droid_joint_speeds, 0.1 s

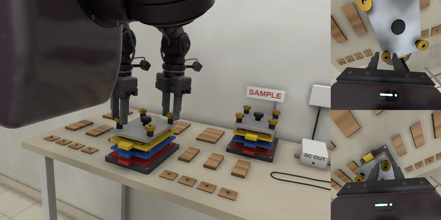R joints 116 10 -128 94 -55 23 17, 490 -46 123, 0 0 -100, -41 -91 0, 38. L joints 116 20 -119 121 -61 11 -17, 366 55 123, 0 0 -100, -41 -91 0, 38. Torso joints 742. Base. Camera -201 -371 354, 86 43 -28, 46 -89 6

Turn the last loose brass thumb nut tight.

[-0.07, 0.03, 0.12, -0.11, -0.17, 0.08, -2.23, 0.65, -0.07, -0.02, 0.14, -0.03, -0.20, -0.02, 2.24, 0.65, -0.016, 0.000, 0.000, 0.00]
